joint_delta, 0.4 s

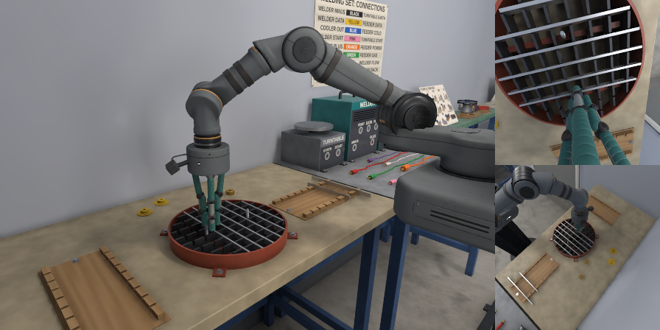R joints -8 -44 54 73 -17 63 95, 501 383 57, 0 0 -100, -86 -50 0, 21. Torso joints 792. Base. Camera -124 810 440, 72 -63 -30, -66 -75 -1

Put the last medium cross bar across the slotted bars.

R588441402630512461484507 B500500500
